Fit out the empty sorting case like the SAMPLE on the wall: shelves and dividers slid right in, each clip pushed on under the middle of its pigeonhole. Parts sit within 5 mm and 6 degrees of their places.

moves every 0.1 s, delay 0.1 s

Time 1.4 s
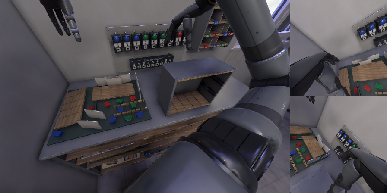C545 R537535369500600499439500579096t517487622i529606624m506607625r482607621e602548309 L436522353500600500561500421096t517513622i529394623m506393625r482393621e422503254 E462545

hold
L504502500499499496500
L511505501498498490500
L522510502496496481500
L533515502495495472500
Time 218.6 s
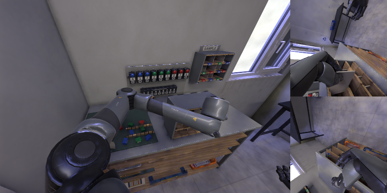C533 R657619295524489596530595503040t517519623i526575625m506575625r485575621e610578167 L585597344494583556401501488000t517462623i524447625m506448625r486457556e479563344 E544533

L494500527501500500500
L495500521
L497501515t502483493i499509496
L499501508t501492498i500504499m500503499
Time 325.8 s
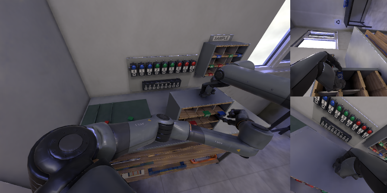C538 R590591363498599484494516598000t537564599i525545564m506540565r487537559e599534258 L620610343485564576410523462016t517477624i525434625m506456575r487460567e517584309 E537538

Rt500484516 Lt500494500i499507500
Ri500500499 Lt500495500i499506500
Lt500494499
Lt500494499i500503499
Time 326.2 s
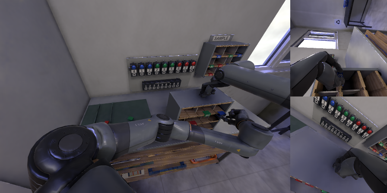C538 R590591363498599484494516598000t537565599i525546564m506540565r487537559e599534258 L620610343485564576410523462004t517470624i524443626m506456575r487460567e517584309 E537538

Lt500495500
Ri500499500 Lt500496500
Lt500501500i500501500
Lt500496499i499505499m500500499r500500499
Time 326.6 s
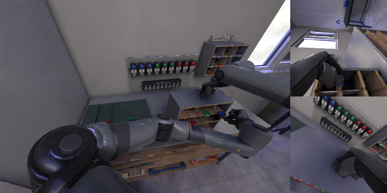C538 R590591363498599484494516599000t537565599i525546564m506540565r487537559e599534258 L620610343485564576410523462000t517465624i524444625m506456575r487460567e517584309 E537538

Lt500498500i500499500m500500501r500501500
L503503505t501495499i500503499m500500499r500500499
L502503507t500500501i500497501m500500501r500500501
L501504511
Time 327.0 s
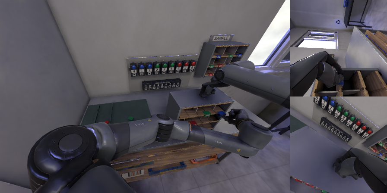C538 R590591363498599484494516599000t537565599i525546564m506540565r487537559e599534258 L621609343485564576410523462000t517462623i524446624m506456574r487460566e517583309 E537538

L501504514
L500504516
L499504520i500498500
L498504523t498499499i500497500
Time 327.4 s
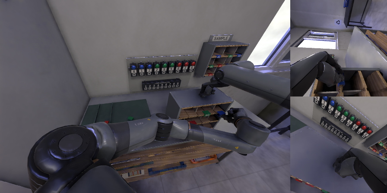C538 R589591363498599484494516599000t537566599i525546564m506540565r487537559e598534259 L620609346486564575410523463000t519465624i524446625m506456575r487460567e516583311 E537538

Rt499482517 L497504526
R502526499 L496505527t496497498i500496501
Rt499481517 L496506524t495496499i500495502
L497506520t497494498i500499500m500500499r500500499
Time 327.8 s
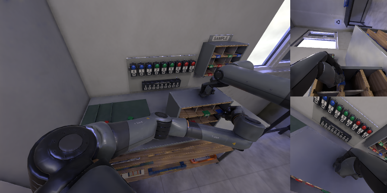C538 R589591363498599484494516599000t537566599i525546564m506540565r487537559e598534259 L620609350486564575410523463000t520465624i524446624m506456575r487460567e515583312 E537538

Lt498489497i499506498m500500497r500500497
Rt499480517 Lt499484495i499511496
Li499509496m500500497r500500497
Rt500480517 Lt498489496m500500497r500500497
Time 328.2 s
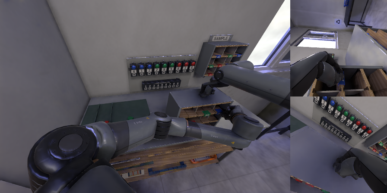C538 R589591363498599484494516599000t536566599i525546564m506540565r487537559e598534259 L620609351486564575410523463000t521460623i524448623m506456572r487460564e515583312 E537538

L499505511t497492497i499506497m500500497r500500497
R503526499t500479517 L501505503t497493497i499505498m500500497r500500497
L499503490500503502500t497498499i500501499m500500499r500500499
L494498473499509503500t498511501i501489502m500500502r500500502e486507511
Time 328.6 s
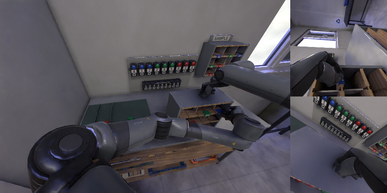C538 R590591363498599484494516599000t537564600i525545564m506540565r487537559e598534258 L619609347486564576409522464000t518459622i524447623m506456569r487460561e515584312 E537538

L484491471498517505500t499525502i502476502m500500505r500500505e472508525
R502527497t500482516 L473486481498524508500t499528502i502474502m500500506r500500505
L462481489497525509500m500500504
L453476493495519508500r500500502
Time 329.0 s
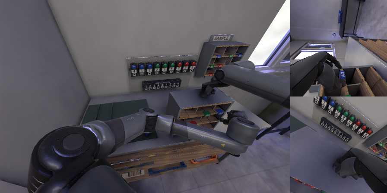C538 R590591363498599484494516599000t537564600i525545564m506540565r487537559e599534258 L610604337501565576402514490026t517482624i526424625m506456574r487460566e503587321 E537538

Rt500482516 L449473496494509506500t500503499
L448473500494497503500e466497516
Rt500482516i500499500 L447473504494488500500
Rt500482516 L447474506494481499500
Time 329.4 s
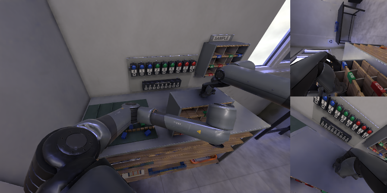C538 R590591363498599484494516599000t537565600i525545564m506540565r487537559e599534258 L587591334504571571400509497033t517488623i527420625m506456575r487460567e484587331 E537538

R502526498 L447474508493476499500
Rt500483516 L448474509493473498500
L455477509494474498500e500497502
L470484507496481498500e495474514
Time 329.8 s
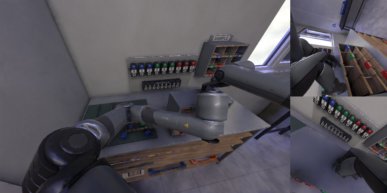C538 R590591363498599484494516599000t537565600i525545564m506540565r487537559e599534258 L563579335484577562408511462034t517488623i527420625m506456575r487460567e478588333 E537538

Ri500499500 L480489507497485499500e482440528
L481491508497486500500e478428526
L481491508497487499500e477437516
Re498507504 L479490508496486498500e478441508
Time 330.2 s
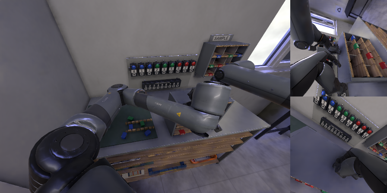C538 R590591363498599484494516599000t537565600i525545564m506540565r487537559e599534258 L550573336472580553421512440034t517488623i527420625m506456575r487460567e469561342 E537538

L467486511495479497500e470427500
L455482513494471497500e463419491
Ri500499500 L450483515494466496500e462429483
Rt499483515 L452488517494466496500e465446479
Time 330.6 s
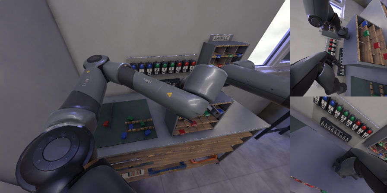C538 R590591363498599484494516599000t537565600i525545564m506540565r487537559e599534258 L533567339460584537445511417034t517488623i527420625m506456575r487460567e458536341 E537538

L454496519495466496500e468460478
L456504521495466497500e472471479
L457513524496466498500e477481483
L460521527497466499500e482489488
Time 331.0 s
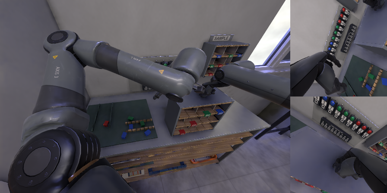C538 R590591363498599484494516599000t536565599i525545564m506540565r487537559e599534258 L511565345454588509495507400034t517488623i527420625m506456575r487460567e444518332 E537538

L462530529497467499500e489493491
Rt500484515 L465538531498468500500e494496495
L468545532499468501500e500504502
L472550532499470501500e505512509
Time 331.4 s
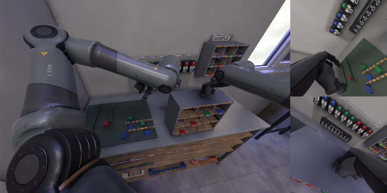C538 R590591363498599484494516599000t536565599i525544564m506540565r487537559e599534258 L493579354458589483544503410034t517488623i527420625m506456575r487460567e437514328 E537538

L476554532499473502500e509515512
L479556531500475502500e514517514
L482558529501477502500e518519515
L485559529500479502500
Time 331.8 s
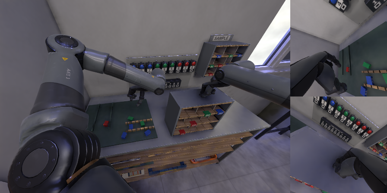C538 R590591363498599484494516599000t537564599i525544564m506540565r487537559e599534258 L482601366467588467576504436034t517488623i527420625m506456575r487460567e441520332 E537538

L488559529500481503500
L490560528501482503500
L492560526501483503500
L493556524501484502500
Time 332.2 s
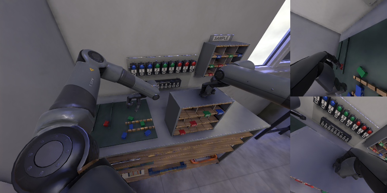C538 R590591363498599484494516599000t537564599i525544564m506540565r487537559e599534258 L476626376474587458592508461034t517488623i527420625m506456575r487460567e452532340 E537538

Rt500485515 L496543519501489501500
L499529514500493501500
L501514508
hold
